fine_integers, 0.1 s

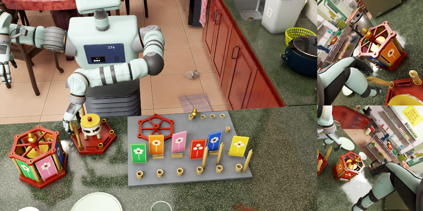R 387 -340 354, 0 0 -100, 100 0 0, 81, tips 13 -10 103, 18 89 104, 3 90 105. L 515 -116 170, -10 7 -99, -84 53 12, 41, tips 13 -13 105, 18 -66 105, 4 -67 105. Base. Camera 1349 159 1036, -73 6 -68, 8 100 0
38661,-34027,35380,22197,22223,-30,8060,1262,-1035,10330,1783,8898,10428,339,8962,10529,51486,-11562,16960,14976,-27001,-1708,4132,1270,-1276,10468,1814,-6650,10539,394,-6686,10476,0,0,0

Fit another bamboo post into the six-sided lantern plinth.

38664,-34024,35379,22199,22226,-38,8060,1258,-1031,10331,1785,8896,10429,337,8961,10529,51485,-11562,16959,14976,-27001,-1709,4420,1271,-1150,10464,1783,-6723,10527,343,-6789,10575,15,-1,1
